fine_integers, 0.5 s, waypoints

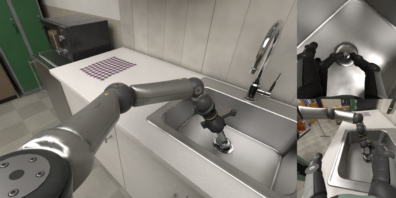R 582 -59 1088, -18 92 -36, 98 18 -4, 126, tips 0 -75 145, 23 74 147, 0 74 147, -23 74 147. L 719 158 795, 34 -45 -82, -79 -62 2, 15, tips 0 18 144, 23 -79 145, 0 -15 146, -23 -79 145. Camera 120 60 1374, 59 56 -58, 69 -73 0
58250,-5921,108837,-13250,-15532,-8664,12610,0,-7529,14510,2303,7361,14675,0,7361,14675,-2303,7361,14675,71942,15814,79458,24888,-12037,7606,1468,0,1750,14427,2303,-7895,14461,0,-1488,14609,-2303,-7895,14461

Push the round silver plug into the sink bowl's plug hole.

58176,-5907,108872,-13256,-15535,-8673,12610,0,-7528,14510,2303,7360,14675,0,7360,14675,-2303,7360,14675,72246,15360,76212,24886,-12032,7668,52,0,608,14009,2303,-7903,14463,0,401,13812,-2303,-7902,14463
